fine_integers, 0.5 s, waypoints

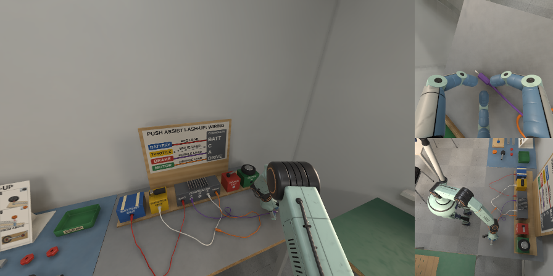R 477 -378 28, -3 -52 -86, 7 85 -52, 25, tips 0 -20 133, 18 10 133, -18 10 132. Base. Head -19 23. Camera 61 179 739, 87 -30 -39, -33 -94 0
47744,-37769,2840,-1148,-30189,8394,2517,0,-2034,13272,1815,1027,13252,-1783,1022,13244,0,0,0,-3373,4040

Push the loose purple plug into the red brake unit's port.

48081,-38257,2187,-1275,-30163,8391,2495,0,-2029,13271,1796,1023,13248,-1839,993,13245,-5,1,1,-3389,4016
